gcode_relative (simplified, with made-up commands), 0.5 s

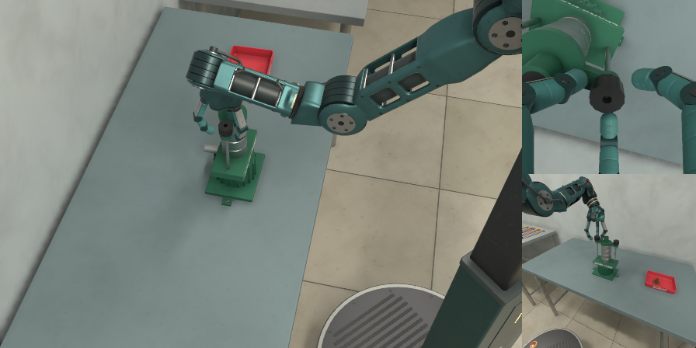R 479 272 254, 0 0 -100, -57 82 0, 47, tips 0 -31 153, 28 16 153, -28 16 152. Base. Camera -369 773 1363, 50 -35 -79, -57 -82 0

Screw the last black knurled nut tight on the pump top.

G91 G1 X0.8 Y-1.0 Z-0.4 A0.0 B0.1 C57.6 S47.4
M100 (thumb) 0.0 1.7 -0.3
M100 (index) -1.4 -1.0 0.0
M100 (middle) 1.5 -0.5 0.0
